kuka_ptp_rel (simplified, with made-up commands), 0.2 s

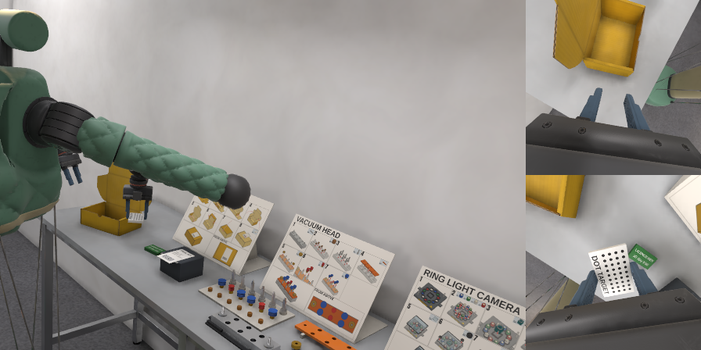R joints 61 51 -85 131 65 -89 45, 531 -153 986, -1 0 -100, 57 -82 0, 58. L joints 84 68 -107 118 101 -49 -50, 633 276 1015, 0 -50 -86, -100 1 0, 40. Torso joints 851. Base. Camera -1049 -1396 1704, 88 40 -25, 43 -89 11

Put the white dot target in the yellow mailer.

R: PTP_REL {A1 0.35, A2 -4.22, A3 2.02, A4 -5.62, A5 1.32, A6 -1.20, A7 10.68}
R: GRIP(53.0)
L: PTP_REL {A1 0.08, A2 0.08, A3 0.02, A4 0.14, A5 -0.04, A6 -0.04, A7 0.09}
